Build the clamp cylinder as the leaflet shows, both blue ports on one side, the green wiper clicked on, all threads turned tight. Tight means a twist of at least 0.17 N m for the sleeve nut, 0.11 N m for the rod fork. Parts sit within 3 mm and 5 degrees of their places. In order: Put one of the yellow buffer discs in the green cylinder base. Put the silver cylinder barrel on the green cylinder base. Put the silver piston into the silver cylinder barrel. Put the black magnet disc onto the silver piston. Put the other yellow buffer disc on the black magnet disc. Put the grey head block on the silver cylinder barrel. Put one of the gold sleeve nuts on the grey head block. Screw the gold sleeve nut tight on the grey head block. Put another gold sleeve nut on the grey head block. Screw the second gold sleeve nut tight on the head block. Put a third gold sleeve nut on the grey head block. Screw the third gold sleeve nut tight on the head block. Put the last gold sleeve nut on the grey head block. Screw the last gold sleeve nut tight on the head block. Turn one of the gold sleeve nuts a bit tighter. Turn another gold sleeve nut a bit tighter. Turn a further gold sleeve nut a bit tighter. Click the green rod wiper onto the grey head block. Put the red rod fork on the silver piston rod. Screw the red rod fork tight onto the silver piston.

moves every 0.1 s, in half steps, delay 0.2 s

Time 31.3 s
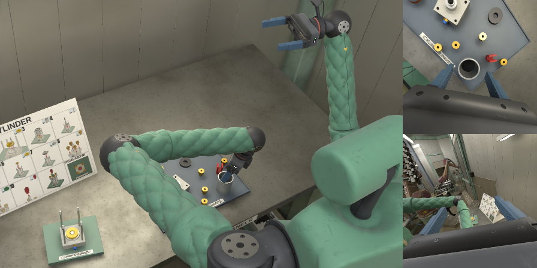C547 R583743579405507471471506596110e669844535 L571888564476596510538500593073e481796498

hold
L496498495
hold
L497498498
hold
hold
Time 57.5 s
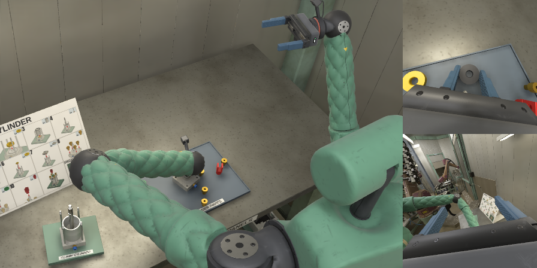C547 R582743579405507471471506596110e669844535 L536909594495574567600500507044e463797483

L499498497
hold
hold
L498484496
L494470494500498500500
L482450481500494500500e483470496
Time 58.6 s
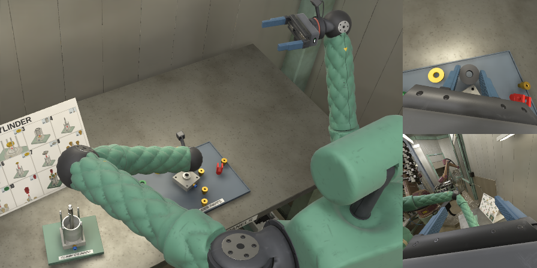C547 R582743579405507471471506596110e669844535 L526895585489574566599500517044e450787474

L413458417500474500500
L415458418500474500500
L415458418500472500500e454478432
L412458416500472500500e456476428
L414458415499472502500e457476424
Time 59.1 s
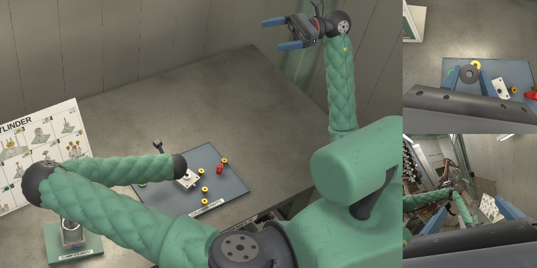C547 R582743579405507471471505596110e669844535 L503884563474574562592500539044e434781453

L414458415499472502500e463478425
L414456415500474500500e464476419
L414456415500474500500e467476416
L416458416499472502500e472478419
L416458416499472502500e475478417
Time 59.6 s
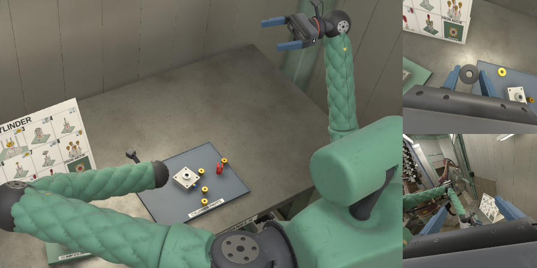C547 R582743579405507471471505596110e669844535 L480873540460574553579499561044e423773428

L418458418500474500500e479480412
L419458419500474500500e482476414
L418458418499474502500
L419458419499474502500
L429462425500476500500
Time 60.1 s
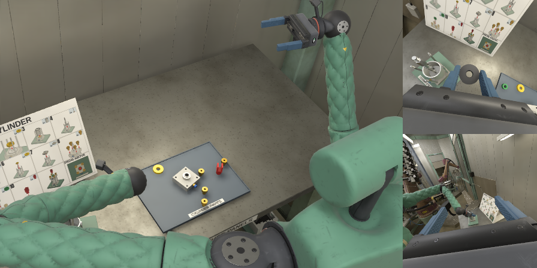C547 R582743578405507471471505596110e669844535 L457862518448574542562500579044e416766401

L439468436500478500500
L461486458499486502500
L481502478499494502500
L494506491
hold
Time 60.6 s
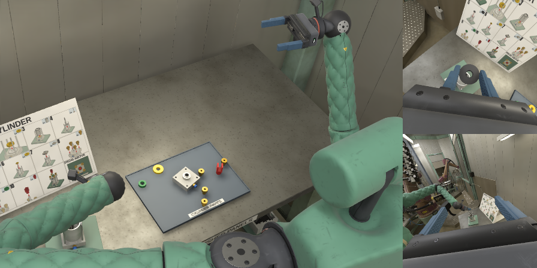C547 R582743578405507471471505596110e669844535 L441856502441574531547500588044e416764384

hold
hold
hold
hold
hold
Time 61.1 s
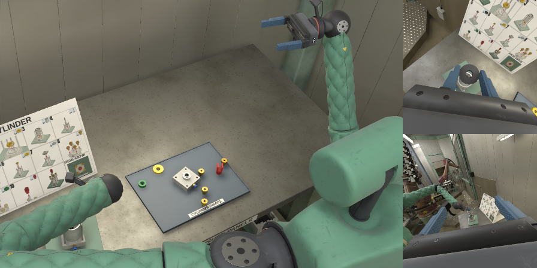C547 R582743579405507471471506596110e669844535 L440857501441574531547500588044e416764384

L507496500
hold
hold
hold
L503502499
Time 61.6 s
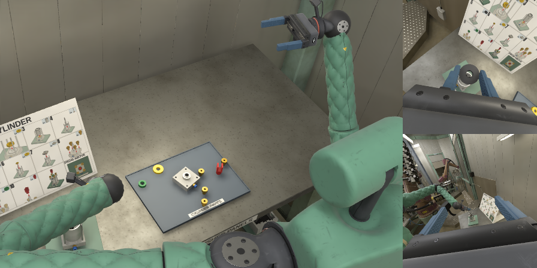C547 R582743579405507471471506596110e669844535 L441857502441574531547500588044e416764384

L503508499500498500500
L503512499
L503514499
L501512498
L501510498
hold
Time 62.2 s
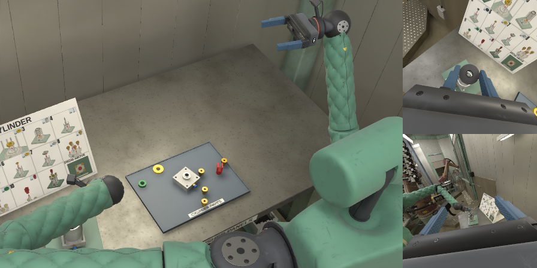C547 R582743579405507471471506596110e669844535 L441860502441574531546500589044e416765386

hold
hold
L504504498e500498519
L503514499
L503526499
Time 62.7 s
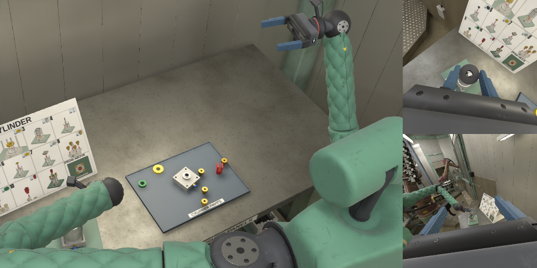C547 R582743578405507471471505596110e669844535 L441862502441574531546500589044e416765387

L503538499
L503548499
L504554498
L502554497
L502548497
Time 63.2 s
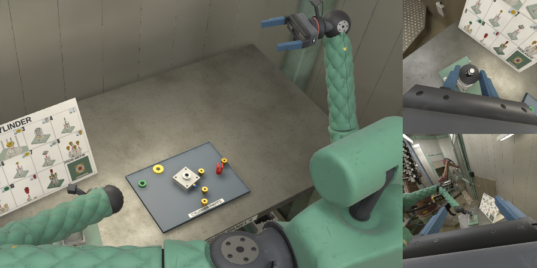C547 R582743579405507471471506596110e669844535 L441874502441574531546500589044e416769391

L504536498e503512533
L503522499e501506527
L503508499e502508518
hold
hold
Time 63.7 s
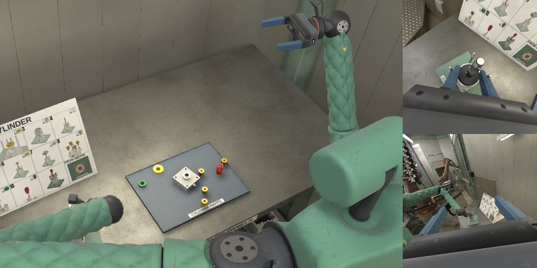C547 R582743579405507471471506596110e669844535 L441883502441574531546500589044e417772396

hold
L503496499500500500510
L503496499500500500507
hold
hold
hold
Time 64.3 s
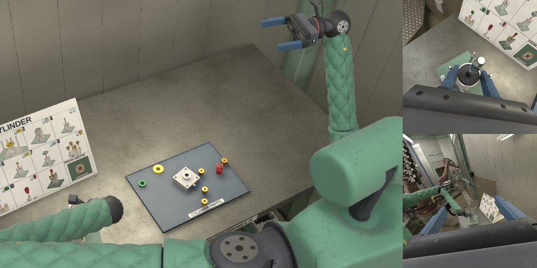C547 R582743579405507471471506596110e669844535 L441883502441574531546500589051e417772395

hold
hold
hold
L510486495
L521474490
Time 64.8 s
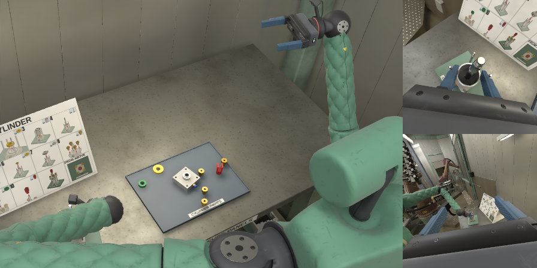C547 R582743579405507471471506596110e669844535 L441883502441574531546500589051e417772395

L536456485502502501500
L553444489502504501500
L568454523503514502500
L575478564507524504500e507512574
L579498592508532505500e512516599
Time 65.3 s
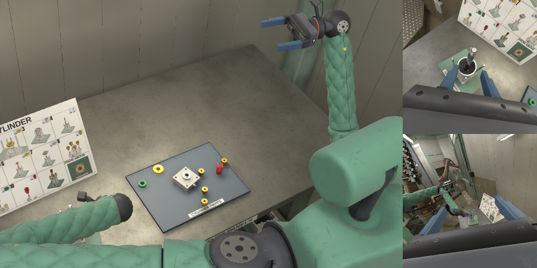C547 R582743578405507471471505596110e669844535 L454873504443573537553499585051e417771395

L575508604508536505503e518520605
L573512605508534505500e519522599
L575512604508536505500e525524600
L576510603508536505500e527520597
L575510601508536505500e531522592
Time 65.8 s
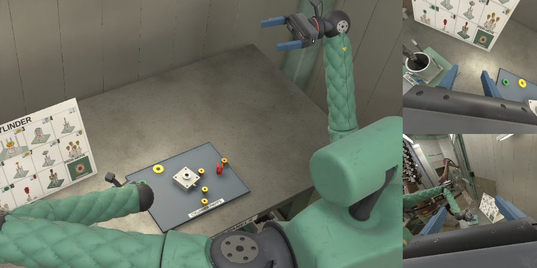C547 R582743579405507471471506596110e668844535 L472876529453567557575497566054e421776420

L577512605508536505500e534520594
L575512604508536505500e536520588
L577512605511536505500e540520588
L576512603511536505500
L575512601508536505500
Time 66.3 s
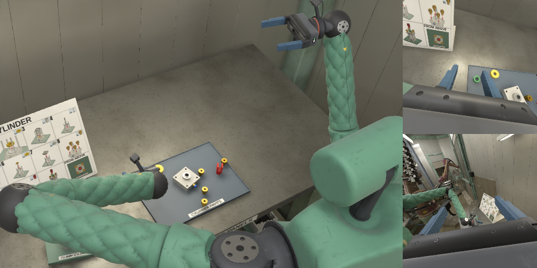C547 R582743579405507471471506596110e669844535 L491880558471560574592497539054e429780443

L574514599508534505500
L563522582507530504500
L548534562505524503500
L528552537503514502500e538540541
L511562512503506499500e531548525
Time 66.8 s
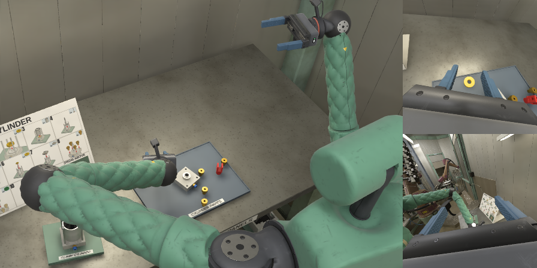C547 R582743579405507471471506596110e669844535 L509886582491554583599500511054e440786460

L503554499
L498538496
L499516497
hold
hold
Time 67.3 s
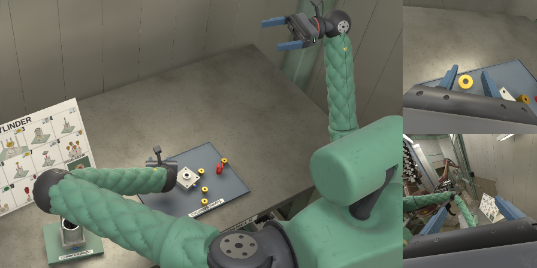C547 R582743579405507471471506596110e669844535 L510899584493553584600500508054e444794462

hold
hold
L498496499
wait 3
L499508497
L499520497
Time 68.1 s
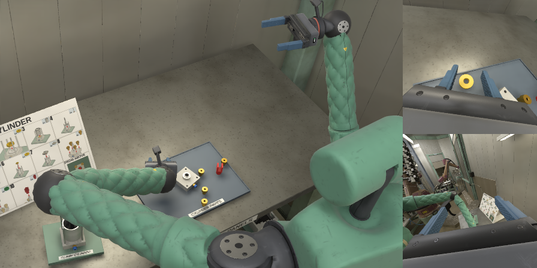C547 R582743579405507471471506596110e669844535 L510898584493553584600500508054e444794462

L501532498
L501536498
L501534498
L499522497
L499512497
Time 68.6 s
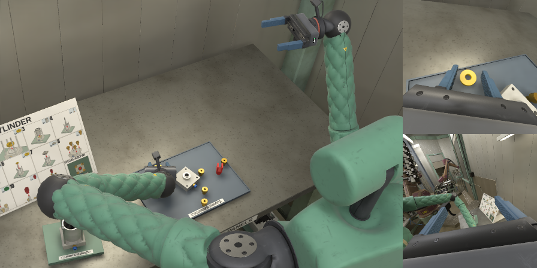C547 R582743579405507471471506596110e669844535 L510907584493553584600500508054e446800462

hold
L501496498
L501496498499500502460
L501496498499500502460
L501496498500500500460
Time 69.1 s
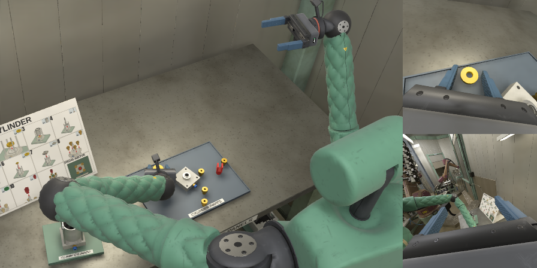C547 R582743579405507471471505596110e669844535 L510909583493554584600500508053e447801462

L501498498500500500490
L501498498500500500490
L501498498500500500490
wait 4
L499486497
L499470494
L492448487500496500500
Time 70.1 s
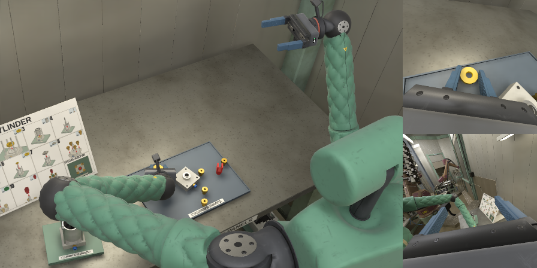C547 R582743579405507471471506596110e669844535 L510908584493554584600500508039e447801462

R502496497 L481434478500492500500e479462491
L468424465502486501500e472456481
L455426449502480501500e465460465
L443434434500476500500e461468450
L435440424500474500500e463472447
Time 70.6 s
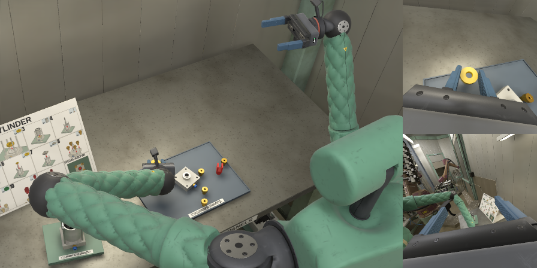C547 R582743579405507471471506596110e669844535 L504893578486553583599500516039e438790455

L429446418500470500500
L424452415500468500500
L426456416500468500500
L429458415502470501500e473482439
L425456410501468503500e472478434
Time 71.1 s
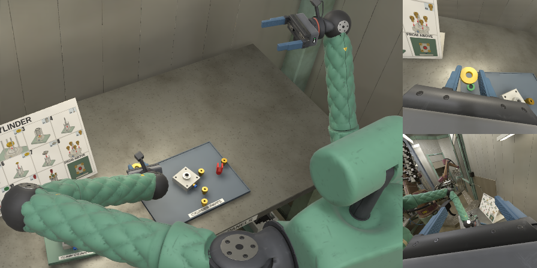C547 R582743579405507471471505596110e669844535 L486879557466554577591500541039e427783436

L427456411499468502500e476482434
L428456412500468500500e479480436
L427456411500468500500
L430458414499468502500
L428458412499468502500
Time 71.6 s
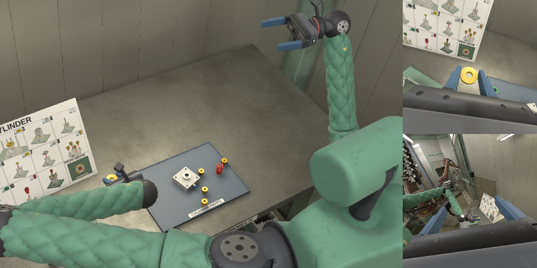C547 R582743579405507471471505596110e669844535 L464867531444554563574500567039e420776415

L428456412500470500500
L430458414500470500500e490474431
L441462423501472503500
L451468437501476503500
L468488458500484500500
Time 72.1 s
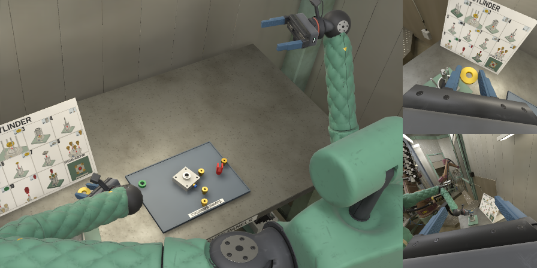C547 R582743578405507471471505596110e669844535 L445856508429554545553500585039e416770393

L484504477500492500500
hold
L501500498
hold
hold
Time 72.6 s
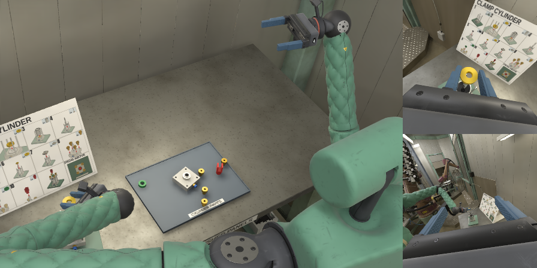C547 R582743579405507471471506596110e669844535 L440856502425554539547500589039e416770388

hold
hold
hold
L504496501
hold
hold
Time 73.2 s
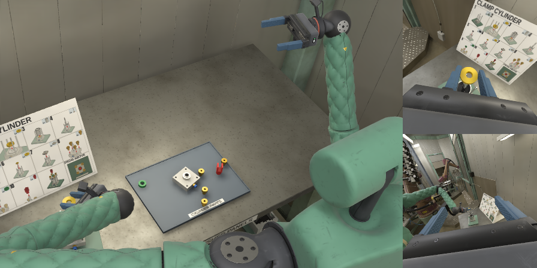C547 R582743579405507471471505596110e669844535 L440856502425554539547500588039e416770388

hold
L504502498
L504510498
L503514499
L503514499
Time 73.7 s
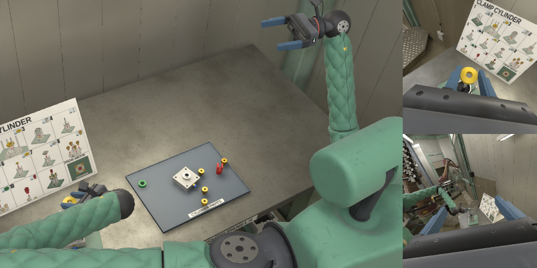C547 R582743579405507471471505596110e669844535 L441857502425553539547500588039e416770389

L503512499
L504508498
hold
L503498499
hold
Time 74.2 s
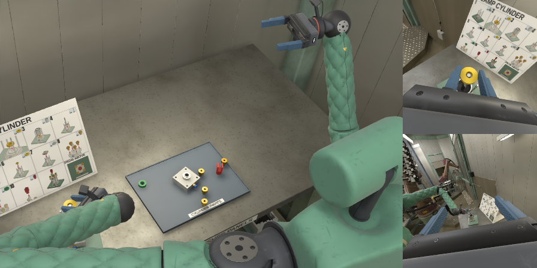C547 R582743579405507471471506596110e669844535 L441861502425554539547500588039e417772390

hold
L501506498
L501516498
L504526498
L504536498e504514534
L504550498
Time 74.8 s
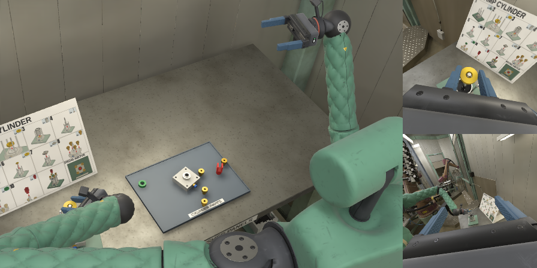C547 R582743579405507471471506596110e669844535 L440863502425553539547500588039e417773391

L503554499
L504554498
L502550497
L502536497
L503522499
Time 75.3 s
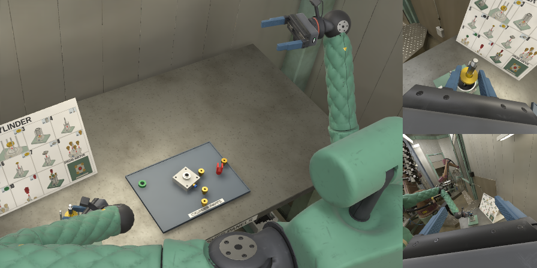C547 R582743579405507471471506596110e669844535 L441878502425553539547500589039e418779398

hold
L503498499
hold
hold
L501496498500498500510
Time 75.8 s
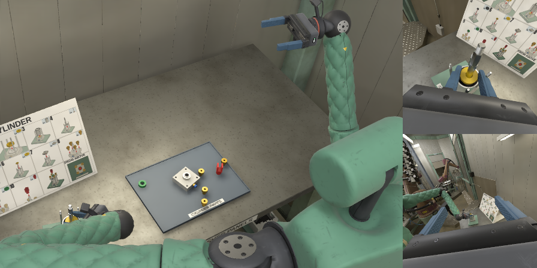C547 R582743579405507471471505596110e669844535 L441883502425554539547500588039e418780399

L501496498500498500509
hold
hold
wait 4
L513490494
L525482488
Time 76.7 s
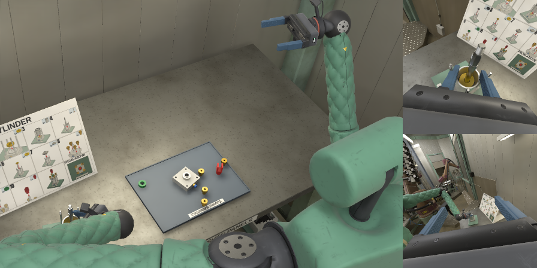C547 R582743579405507471471505596110e669844535 L440882502425554539546500589048e418780399

L545468479
L562460478498500499500e500496514
L577472503497498491500e504500545
L591488533493494481500
L595504560490492475500
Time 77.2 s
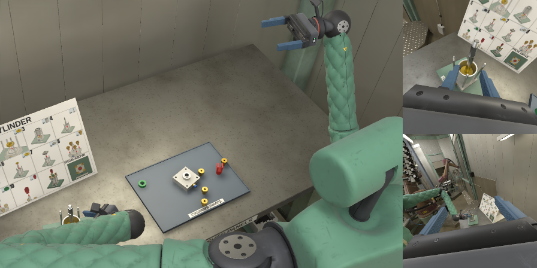C547 R582743578405507471471505596110e669844535 L453876499427556538546499589048e418780401

L592514575490492472500
L590518578490492472500
L593518577490492472497e534526606
L593516577491492470500e537522603
L594516579489492469500
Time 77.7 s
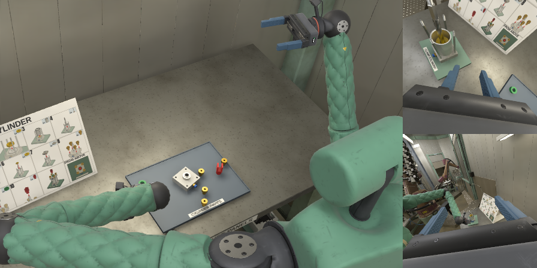C547 R582743579405507471471506596110e669844535 L480881521443578526537497593045e425787426

L593516577489492469500
L596516580491492470500
L592516579491492470500
L593516577491492470500e555532581
L593514577491492470500e558530579
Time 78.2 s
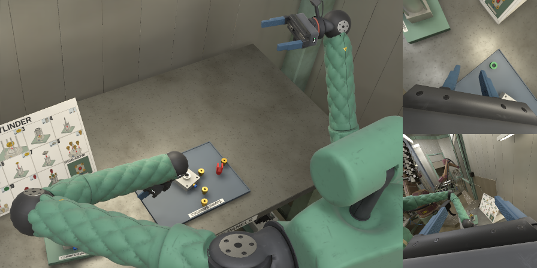C547 R582743579405507471471506596110e669844535 L502886540463592515530497595045e436795449

L594512578491492470500e562534577
L593514577491492470500e567538573
L591514576491492470500
L581512570491494473500
L567512555494494477500
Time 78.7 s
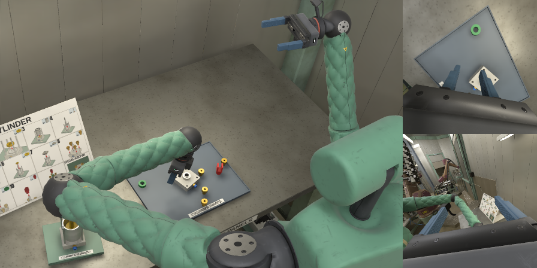C547 R582743579405507471471506596110e669844535 L527890562488599503521499598045e452803468

L540514533497496486500
L518516512
L504510501501500498500
L501502498
hold
